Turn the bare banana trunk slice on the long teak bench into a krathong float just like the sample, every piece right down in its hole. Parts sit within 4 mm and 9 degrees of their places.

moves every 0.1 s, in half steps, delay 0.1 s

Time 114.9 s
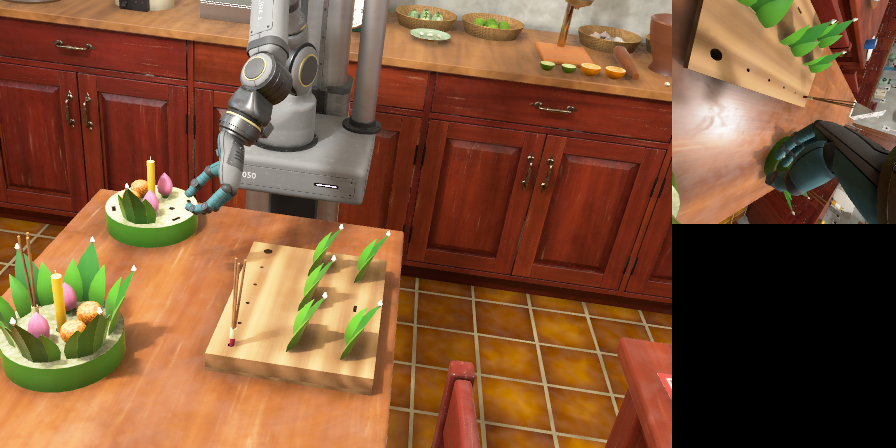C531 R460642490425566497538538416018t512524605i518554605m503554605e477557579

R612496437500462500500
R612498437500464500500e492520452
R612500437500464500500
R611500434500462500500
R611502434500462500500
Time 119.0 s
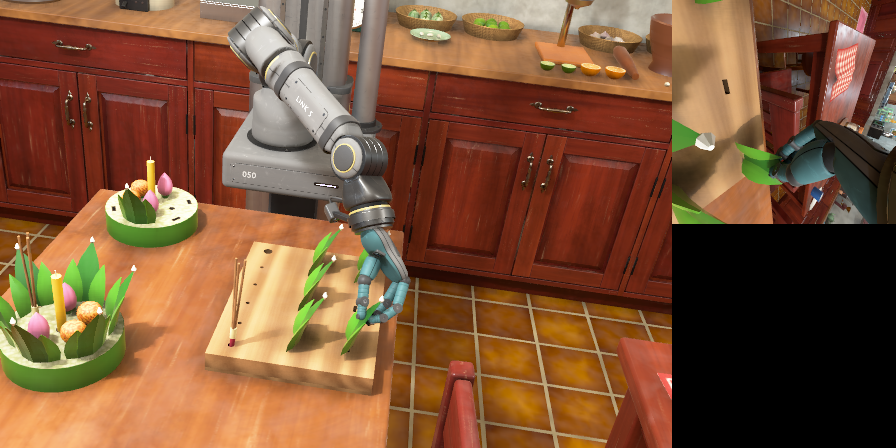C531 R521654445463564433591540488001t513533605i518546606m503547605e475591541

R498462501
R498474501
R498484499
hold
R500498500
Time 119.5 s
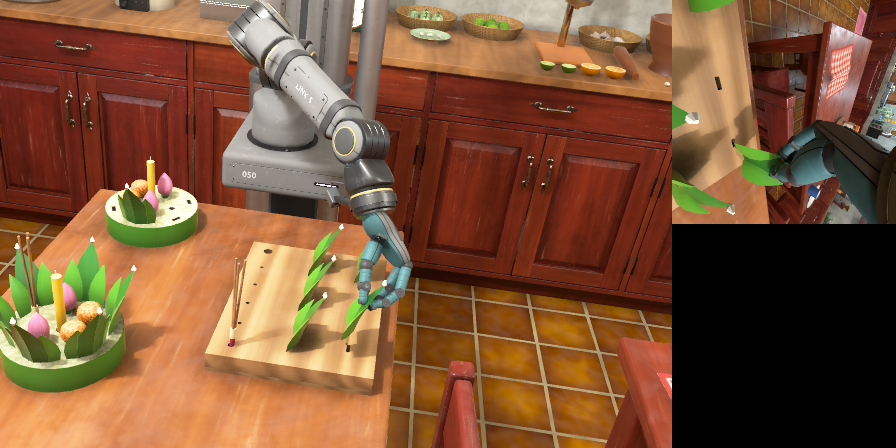C531 R521649445463564433591540488001t513533605i518546606m503547605e474589542

hold
R499496502
R498476501501506498500
R495450503501514498500
R492422506501526498500
R485402510500538500500
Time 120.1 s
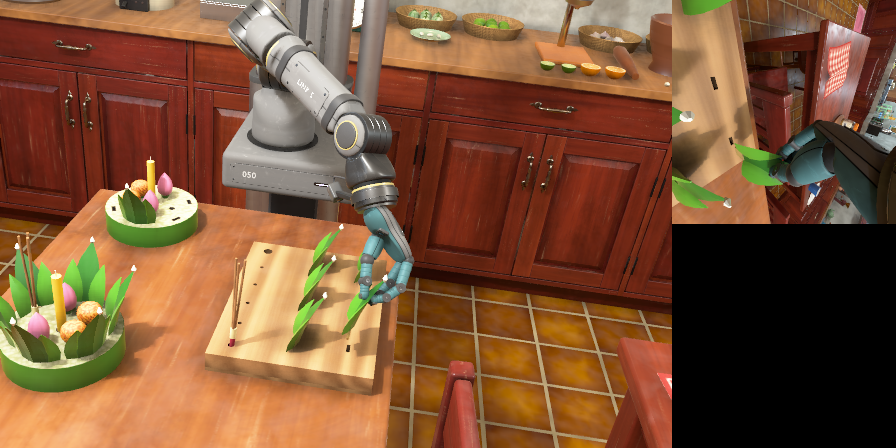C531 R520644445460565435591539484001t513533605i518546606m503547605e476586544

R477396517501546498500
R467396522501548498500
R457402528501548498500e513460530
R450408534501548498500
R442414539501548498500
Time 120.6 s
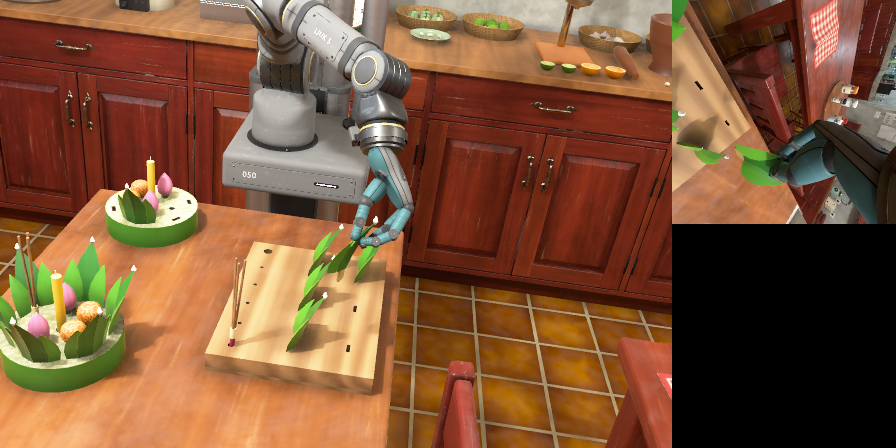C531 R514622450442566452581538455001t513533605i518546606m503547605e480576550

R434422545501550498500
R427430549502550499500
R422436554502550499500
R417442557501548498500
R412450559500548500500
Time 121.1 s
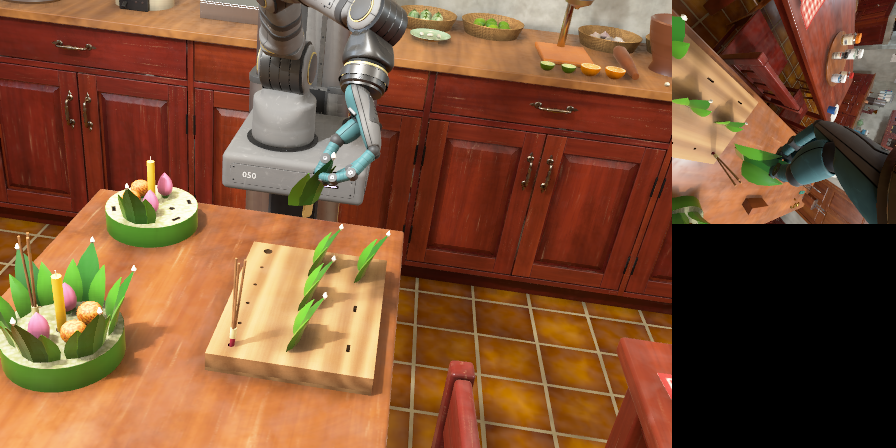C531 R499607461430567476560537429001t513533605i518546606m503547605e479567560

R407458562500548500500
R404464566500550500500
R400470567501548498500
R399478568501548498500
R397484570501548498500
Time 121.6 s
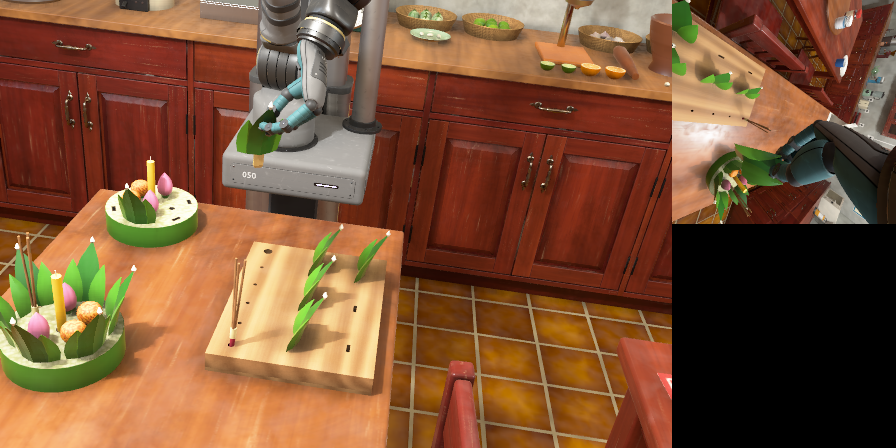C531 R478598475426568501532536412001t513533605i518546606m503547605e478560571

R397490570501550498500
R395496569501550498500
R395504569500550500500
R395510569500548500500
R397516568498548499500
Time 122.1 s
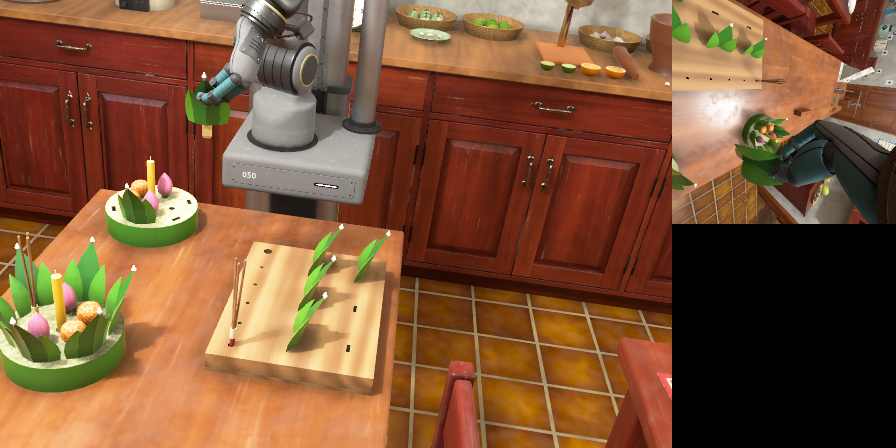C531 R459597490432569525502536407001t513533605i518546606m503547605e478557579

R400524567499548498500
R402532565498548499500
R403538563500548500500
R407544560500548500500
R413550556498548499500
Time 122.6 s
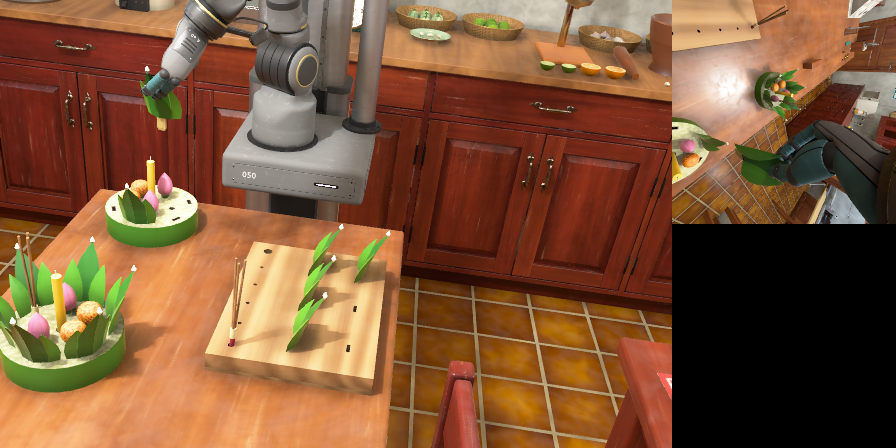C531 R437603505445569546469535411001t513533605i518546606m503547605e478556584

R418556553498548499500e470506490
R423564550498548499500
R428570545498548499500
R436578539498548499500
R443584535498548499500
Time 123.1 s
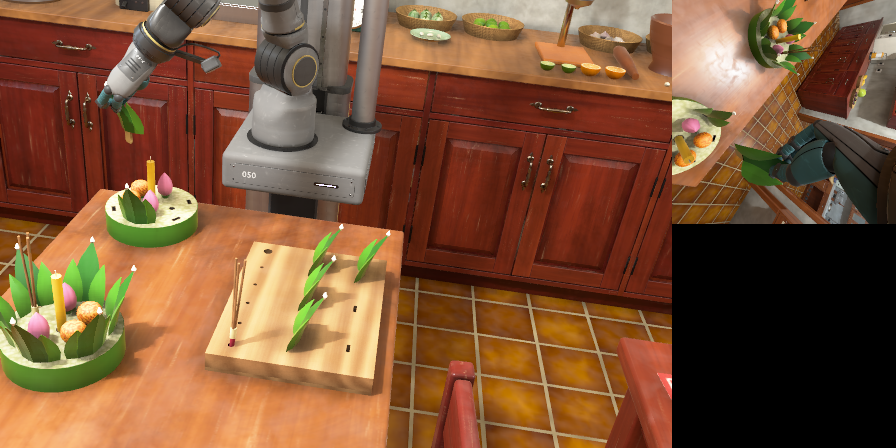C531 R421615517465570562440534428001t513533605i518546606m503547605e472557582

R453590529499548502500
R460594525499548502500
R471596517499544502500
R480592511498536499500
R490578506498524499500
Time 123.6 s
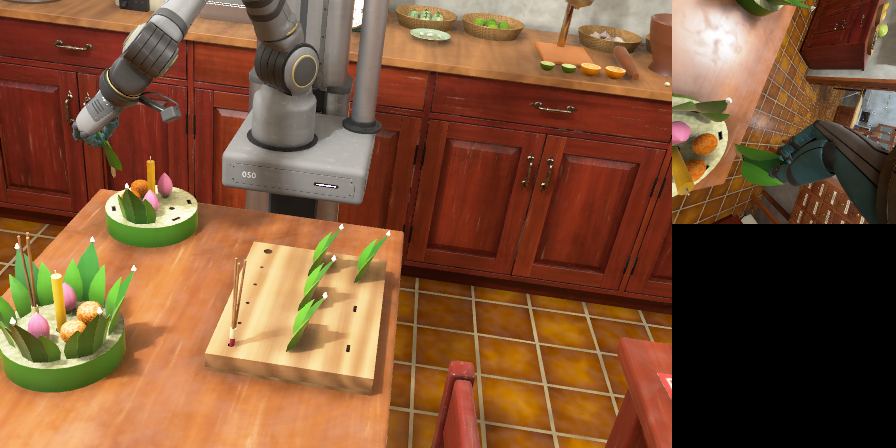C531 R411635524489571570418533453001t513533605i518546606m503547605e462563573

R495560503
R498536499
R500518500500502500500
hold
R500500500500500500500
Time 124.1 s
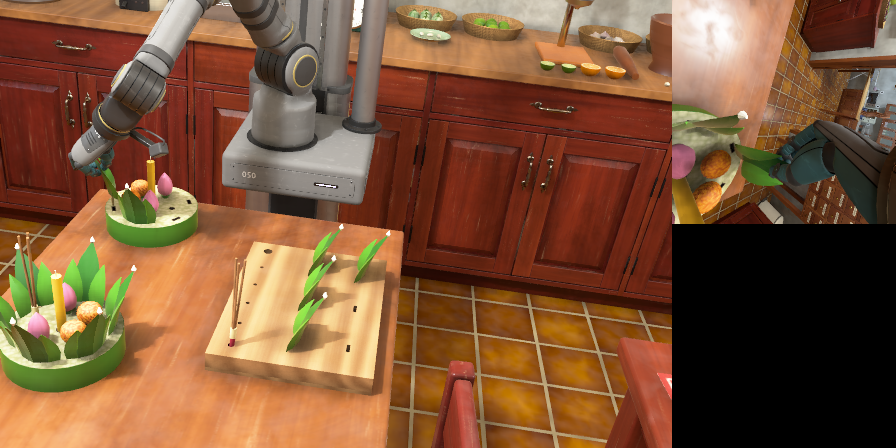C531 R410647524497571570413533463001t513533605i518546606m503547605e458568568

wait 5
R501500498
hold
hold
hold
R500502500499500502500
R502506499501498504500
R502508499
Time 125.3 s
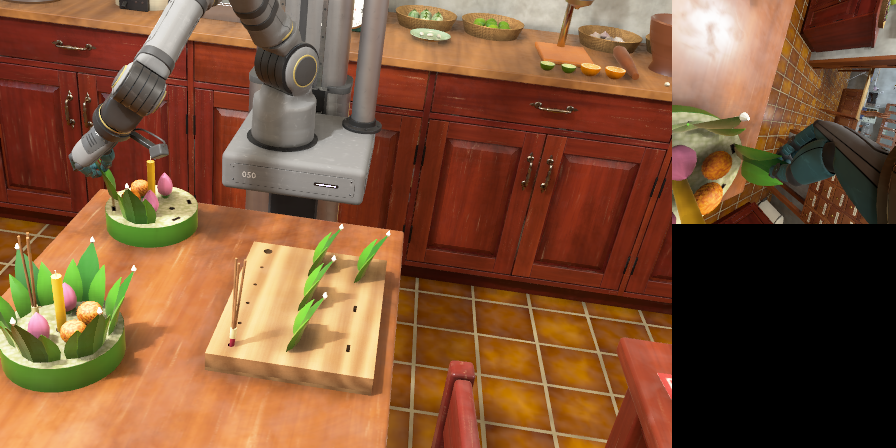C531 R410647524497571570413533462001t513533605i518546606m503547605e458568568

R501512498
R500514500
R500514500
R502510501
hold
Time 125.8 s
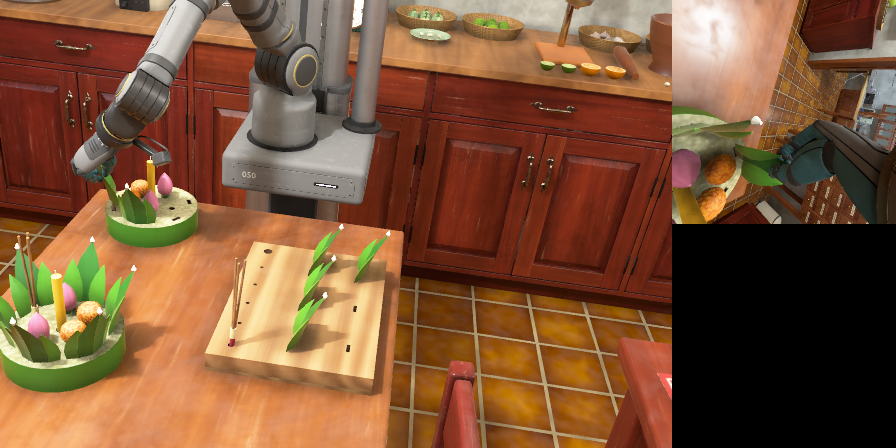C531 R411650524495571570413532462001t513533605i518546606m503547605e458568567

hold
hold
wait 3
R498506499
R500514500
R500520500e488508497
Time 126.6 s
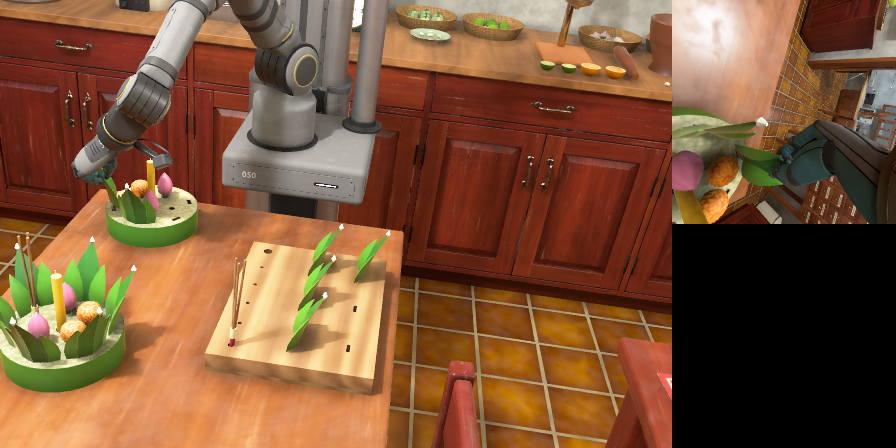C531 R411651524495571570413532462001t513533605i518546606m503547605e458568567

R500522500t500503499
Rt500501500i500499500m500499500
Rt500499500i500501500m500501500
R500502500t500499500i500501500m500502500
Rt500498500i500502500m500503500
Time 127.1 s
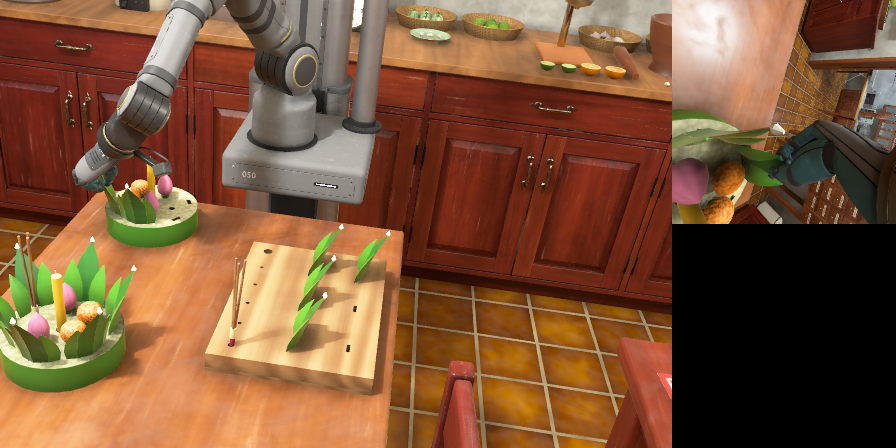C531 R411654524495571570413532462003t512531605i518547606m503548606e456570566

Rt500498500i500503500m500503500
Rt500494500i500506500m500505500
Rm500503500
Ri500503500
Rt500499499i500501499
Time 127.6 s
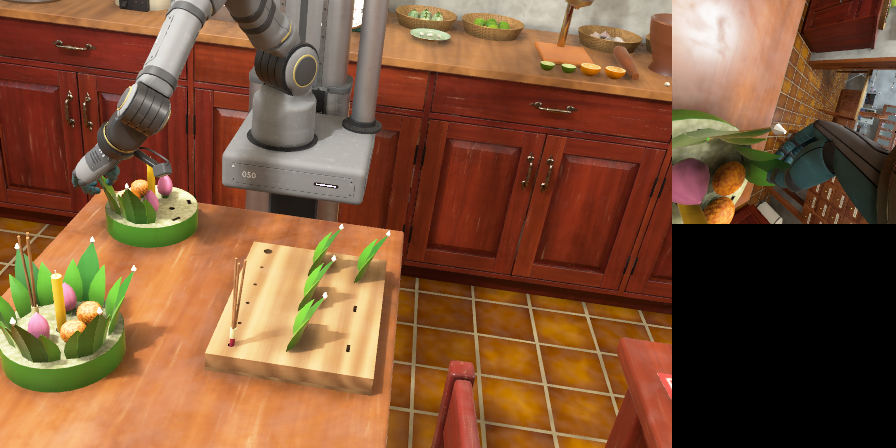C531 R411654524495571570413532462014t512526605i518553606m503552606e456570566

hold
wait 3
R496482491i500499500
R494464484
R494444476500492500500
R498438475500482500500t500498500i500502500m500502500
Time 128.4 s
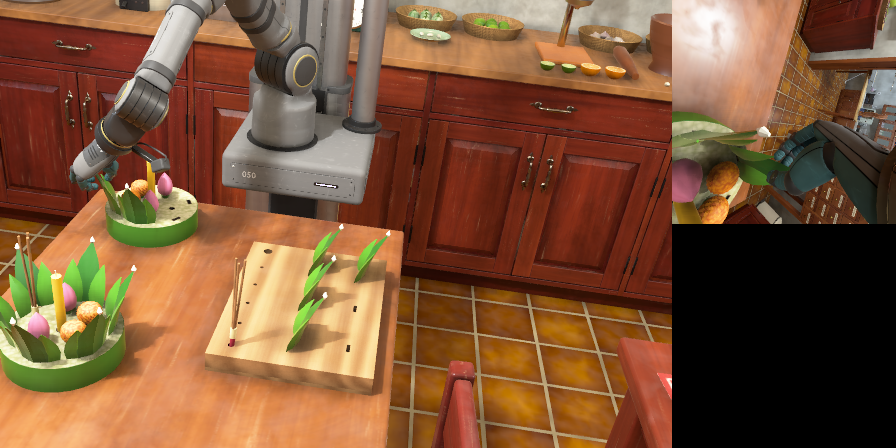C531 R410651523495571570413532462014t512526604i518552605m503553606e457570566

R507444475500470500500
R518456478502460501500
R529466477502456499500
R536468472502454499500
R544472468502452499500
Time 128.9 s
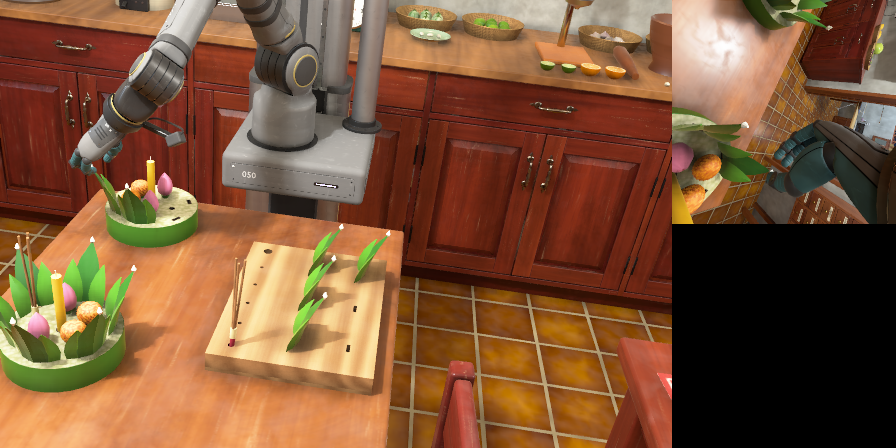C531 R413640517478571567426532441018t512524604i518554605m503554606e461565570

R550474466502452501500
R560478462502452501500
R565478459502452501500
R572480455502452499500
R574482453502452499500
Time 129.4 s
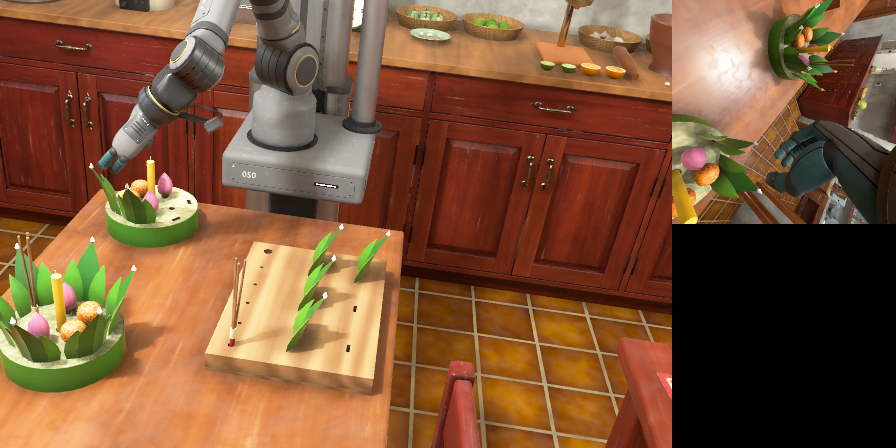C531 R426635508453569555454533418018t512524604i518554605m503554606e469560575

R579486451500454500500
R582488449500454500500
R587490446502452501500
R589492445502452501500e505502495
R591494444502452501500
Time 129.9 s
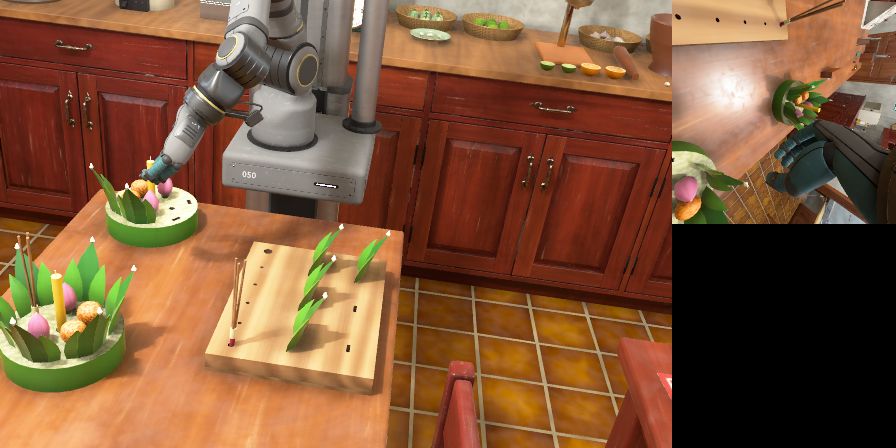C531 R441632497438569538482534408018t512524604i518554605m503554606e472559576

R591496444500452500500
R592498442500452500500
R592500442502452501500
R592502442502452501500
R591504444502454501500
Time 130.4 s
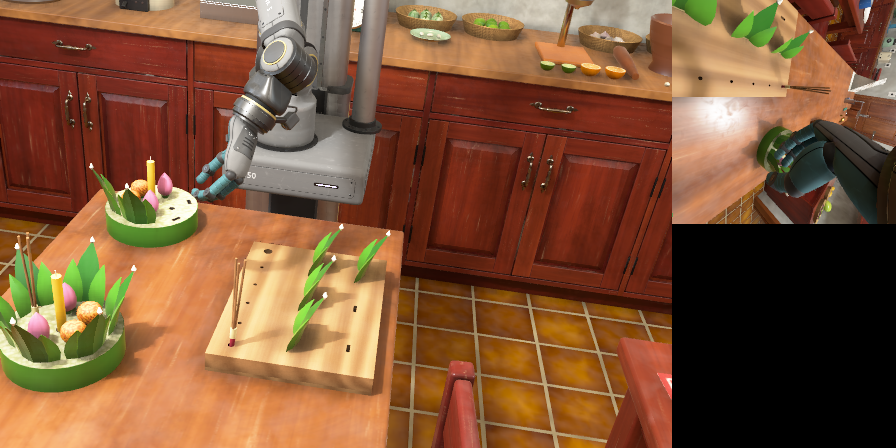C531 R461632484428568514515536408018t512524604i518554605m503554606e473560573

R591506445500454500500
R589508445500452500500
R585510446500452500500
R582510447499452502500
R578512448499452502500
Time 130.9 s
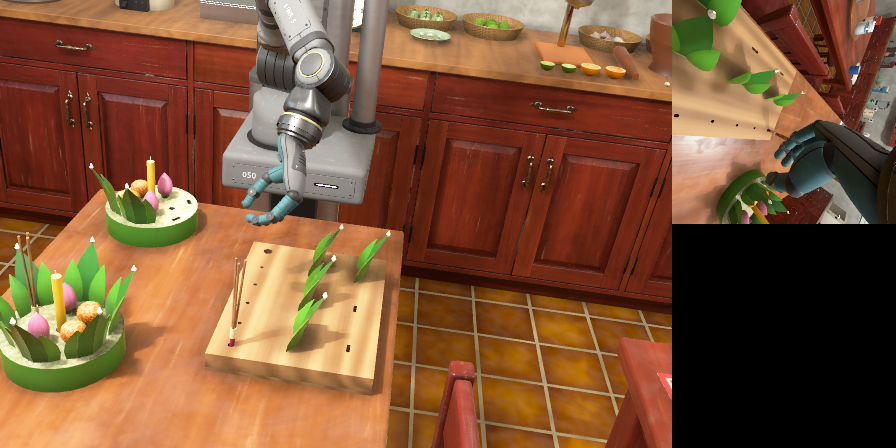C531 R482634470427567486549537421018t512524604i518554605m503554606e474565564

R573514451499452502500e491528463
R568518454500452500500
R563520457500452500500
R558522461500452500500
R551522464499452502500
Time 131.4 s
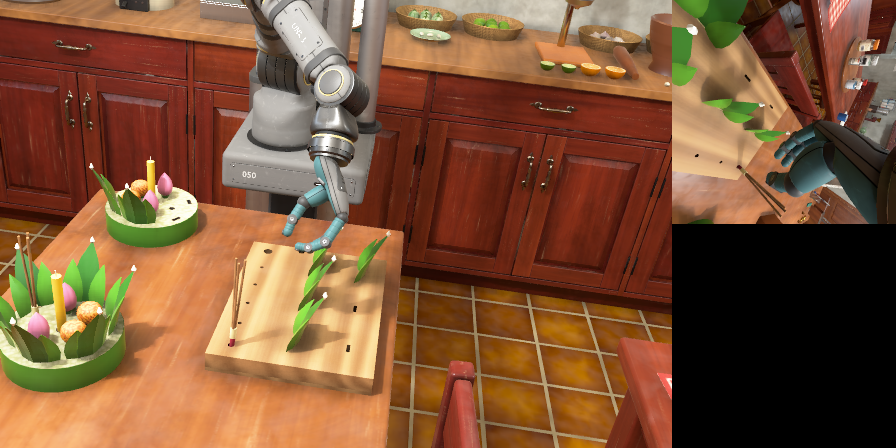C531 R496637460435567464571538440018t512524604i518554605m503554606e473570557

R544524468499452502500
R535526470499452502500
R527528476500452500500
R520530480498452499500
R510530484498458499500
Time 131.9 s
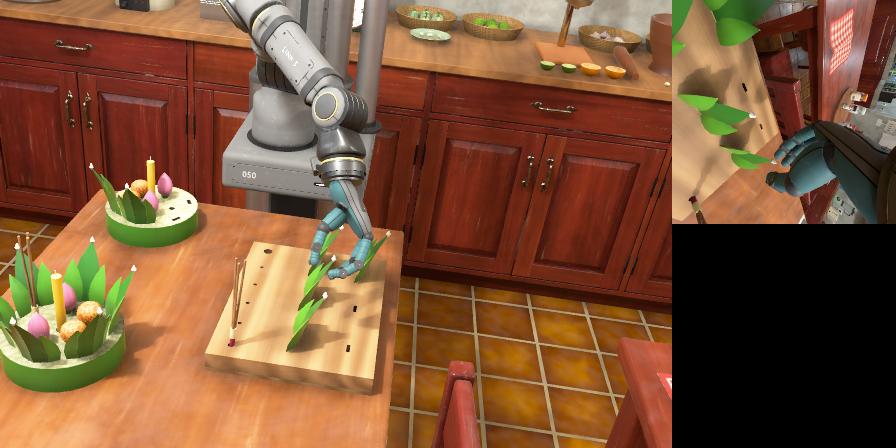C531 R506643453450566444587539469018t512524604i518554605m503554606e469578551

R503528488498464501500
R500520494498476499500
hold
R498502499500496500500
hold
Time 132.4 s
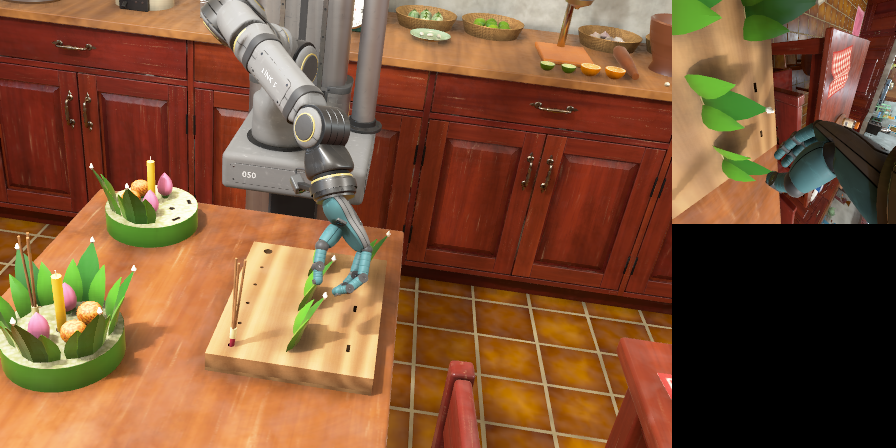C531 R507647451463565434591539487018t512524604i518554605m503554606e463584548

hold
R491518496
R482534489500498500500
R477544484
R477542484
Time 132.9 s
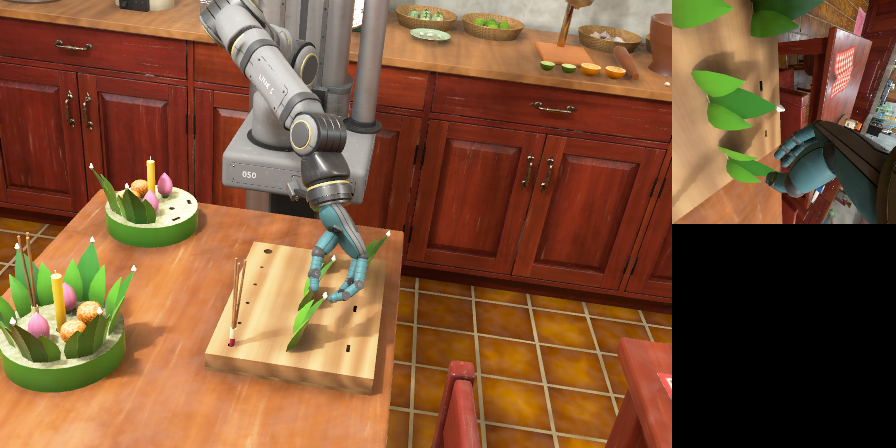C531 R505652449463565434591539488018t512524604i518554605m503554606e462587547

R483536487
R486526490
hold
hold
hold
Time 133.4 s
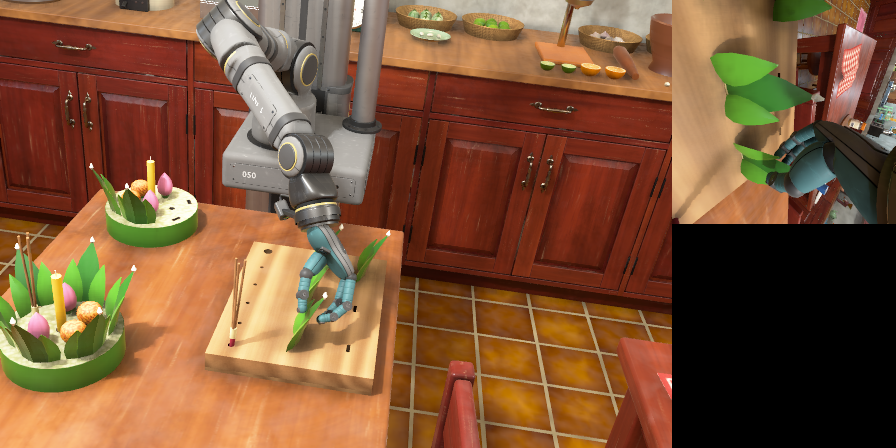C531 R502657447463565434591539488018t512524604i518554605m503554606e461590545

Rt500502500i500498500m500497500
Rt500504500i500495500m500494500
R500500500
Rt500504500i500495500m500494499
Rt500503500i500495500m500494499
Rt500503500i500495500m500495500
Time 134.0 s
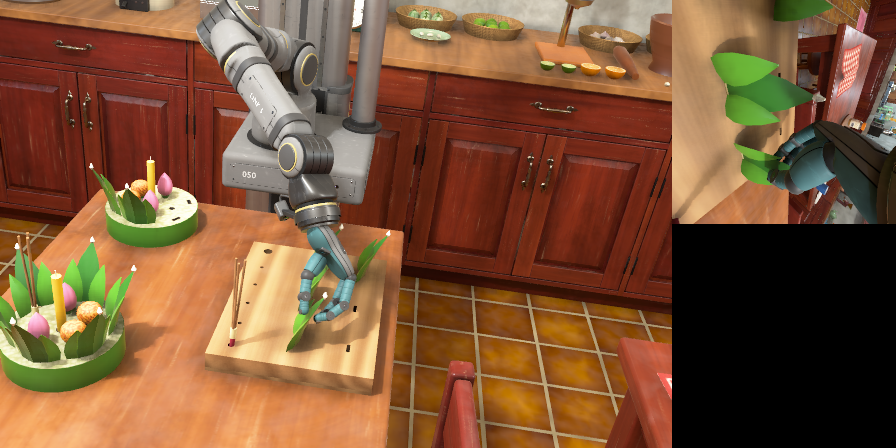C531 R502657447463565434591539488008t512528604i518550605m503548605e461590545

Rt500504500i500494500m500495500
Rt500504500
Rt500502499i499498499m500499499
hold
R498498499i499500499
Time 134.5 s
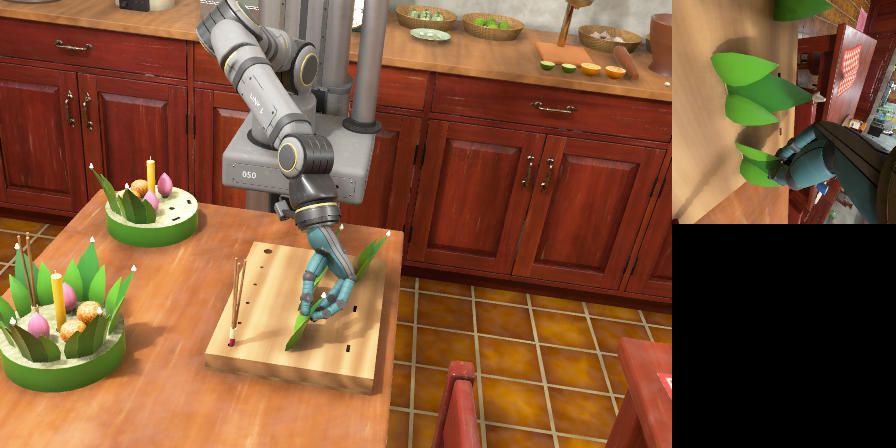C531 R502657447463565434591539488001t512530605i518544606m503543606e461590545

R498492499m501500500
R498482501e495498503
R499474502e495496505
R500468500e495496505
R498464499
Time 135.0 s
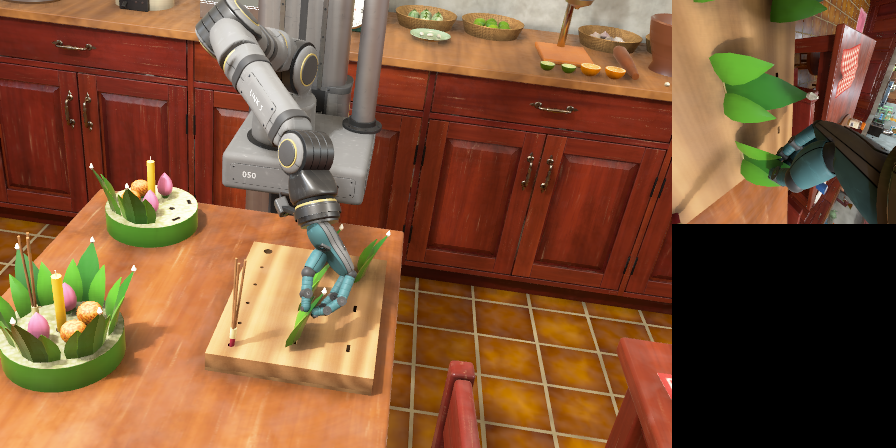C531 R502655447463565434591539488002t512530604i517545605m504544605e461590546

R498462499
R498472499
R500484500
hold
hold
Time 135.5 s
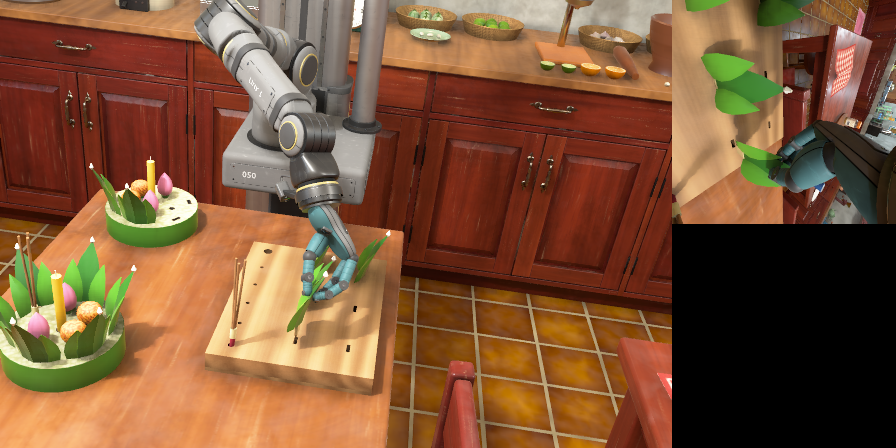C531 R502649447463565434591539488002t512530604i517545605m504544605e460589547

hold
R489488518500494500500
R478476538500486500500
R457468567501480498500
R445468591501478498500
R436474609502480499500
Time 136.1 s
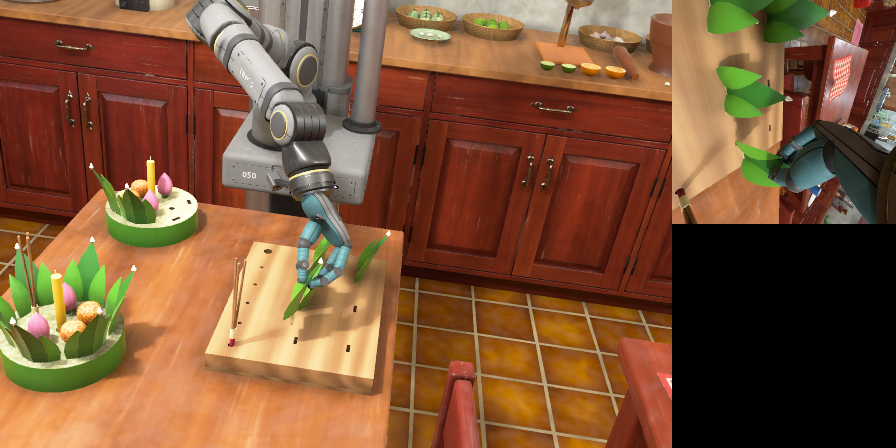C531 R498645454469565431592539495002t512530604i517545605m504544605e451584555

R432478616502480501500
R431484618502482501500e418492613
R431488620502484499500
R431490620502484499500
R431490620502486499500
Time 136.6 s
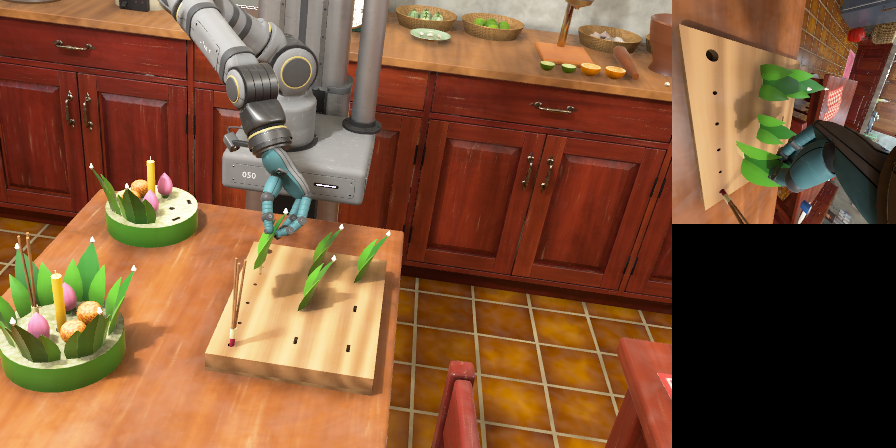C531 R484641479479566428592539508002t512530604i517545605m504544605e434582579

R430492618502486501500
R430494618502486501500
R430496618502484501500
R431498620502484499500
R431500618502484499500
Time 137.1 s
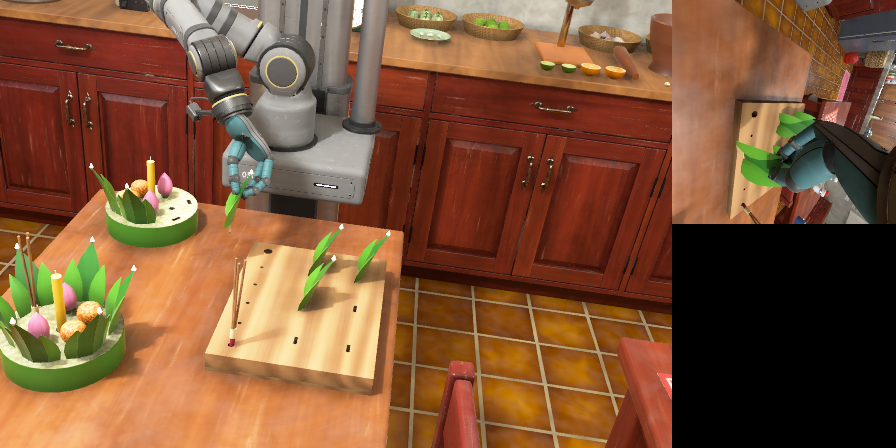C531 R470640505486566426591539518002t512530604i517545605m504544605e426591609

R431504618502484499500
R431506618502482501500
R432510616502480501500
R439518606502478499500
R447524591502478499500
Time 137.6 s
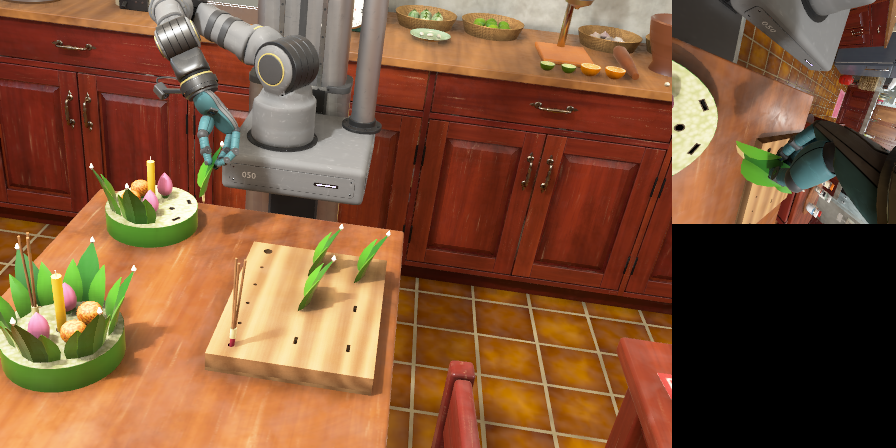C531 R455641530496566425588538529002t512530604i517545605m504544605e430607635

R463534561502482499500
R479538532502488501500
R491530510
R498516501502496501500
hold
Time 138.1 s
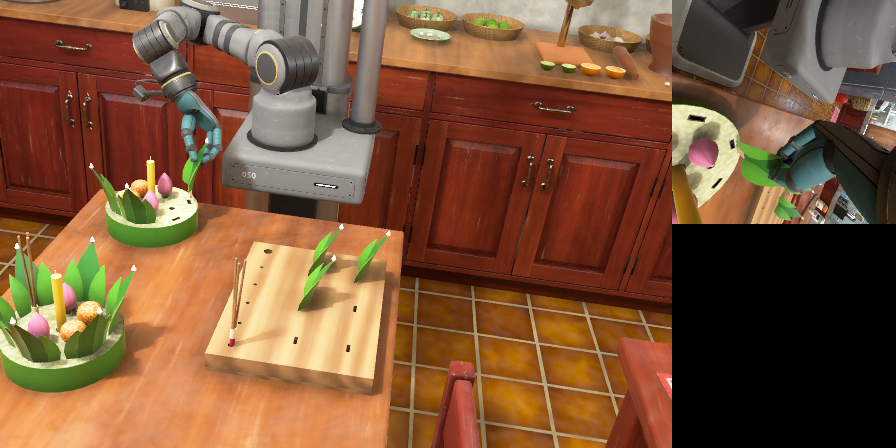C531 R450647541504566425584538538002t512530604i517545605m504544605e434613641

R501500498
hold
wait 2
R499502496501500502500
R499504496503500503500
R499506496
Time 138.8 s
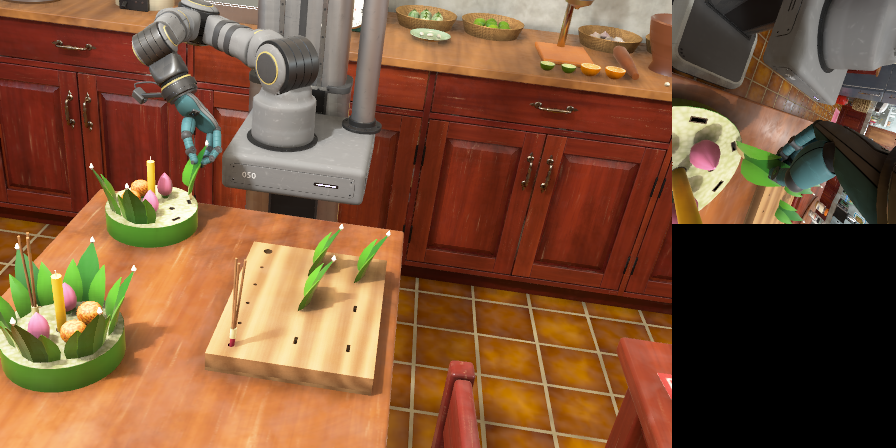C531 R450648541504567426584538539002t512530604i517545605m504544605e433612640

R499510498
R499512498
R499514498
R499512498
hold
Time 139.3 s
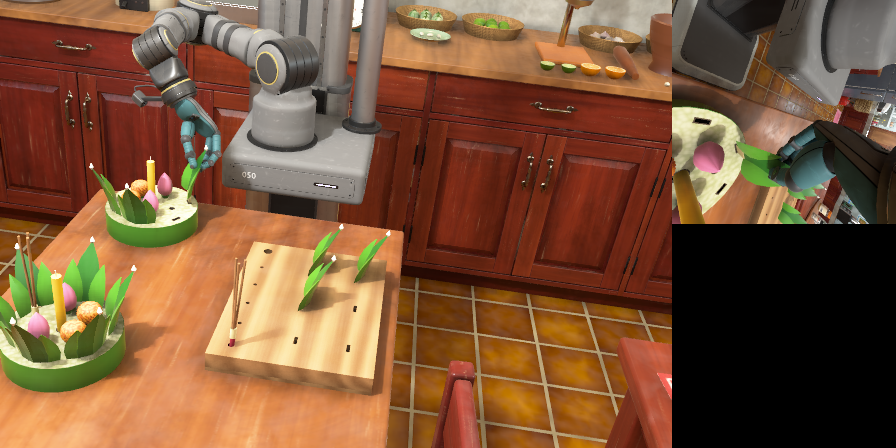C531 R449650540504568427583538540002t512530604i517545605m504544605e433613640

hold
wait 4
R501506498
R501514498
R501520498
R500522500t501501500
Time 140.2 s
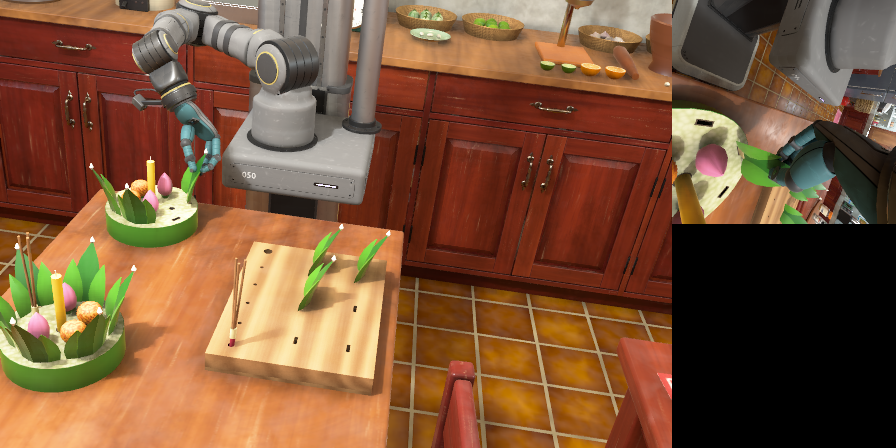C531 R449652540504568427583538540002t512530604i517545605m504544605e433613640

Rt500501500i500499500
Rt500499500i500501500m500501500
Rt500499500i500502500m500502500
Rt500498500i500502500m500503500
Rt500497500i500503500m500503500
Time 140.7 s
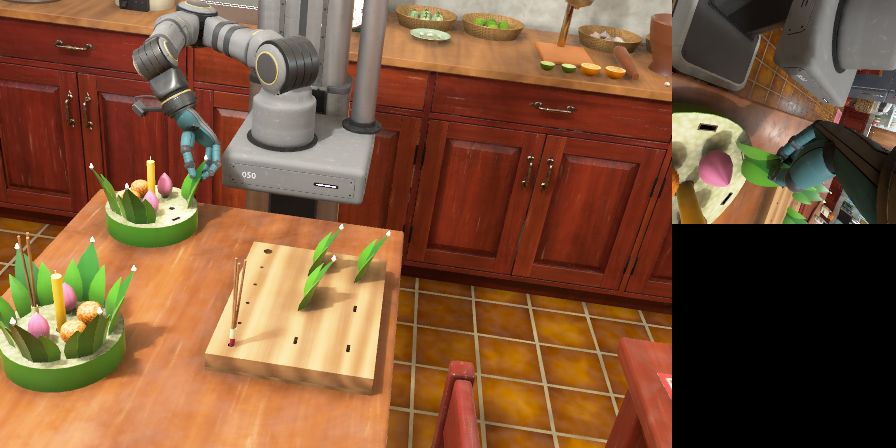C531 R449654540504568427583538540004t513529604i517546605m504545605e433614640

Rt500496500i500506500m500507500
Rt500498500
hold
hold
hold
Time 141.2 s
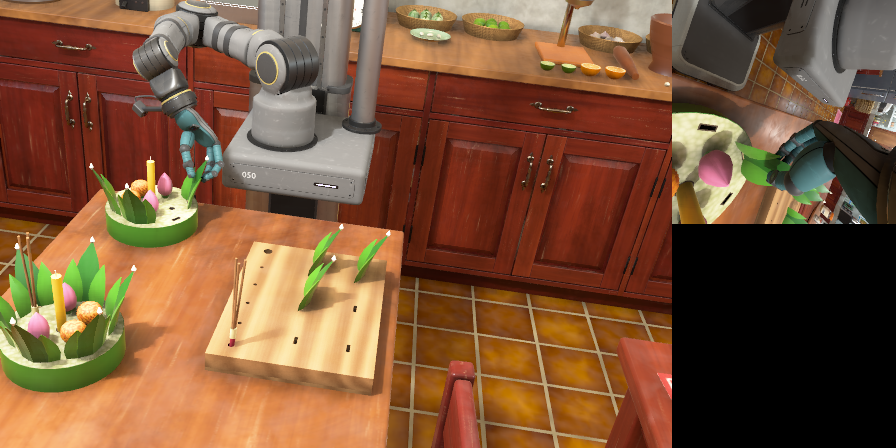C531 R449654540504568427583538540014t512526604i517553605m504553605e433614640

hold
R502484507
R507468514
R515450521502506501500
R526442513505514503500t500498500i500502500m500502500
R544448483509524504500
R563460448513530506500
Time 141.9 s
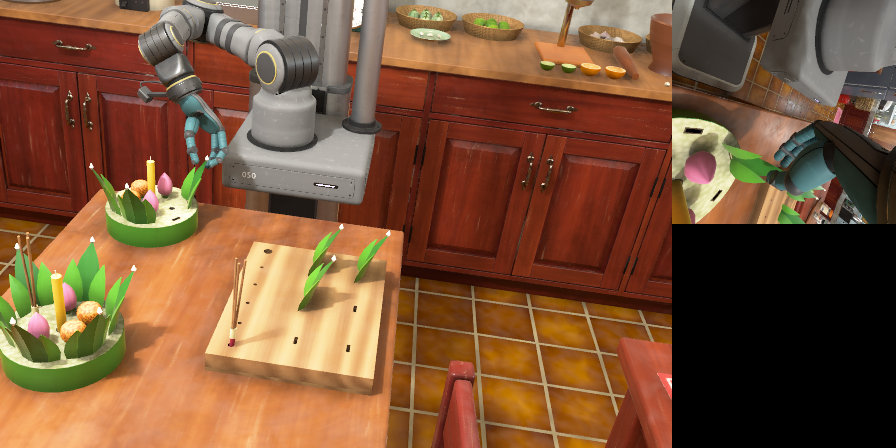C531 R451647543501569427584538537015t512525604i517553605m504553605e436611643

R583474423513532506500
R595482415513528506500
R606488420510526503500
R613490426510524503500
R617494432508524500500
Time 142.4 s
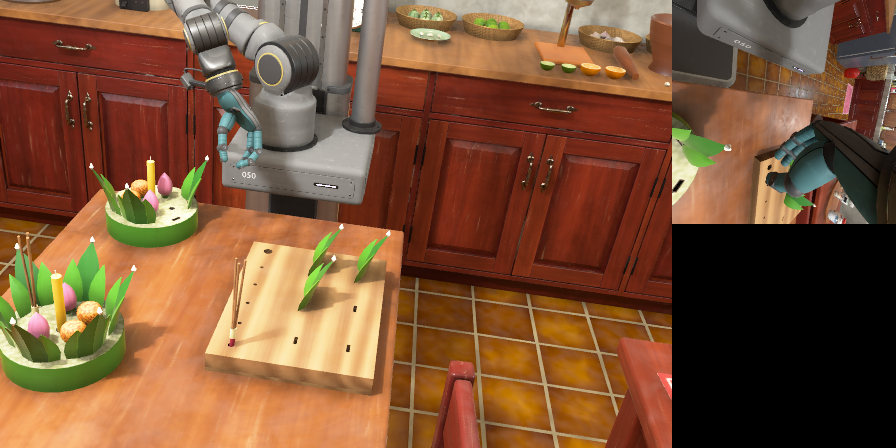C531 R470641528481576438590539521018t512524604i517555605m504555605e432586621

R619496432508522500500
R614500429508522500500
R610502421510524501500
R605504416510526501500
R602506411510526501500
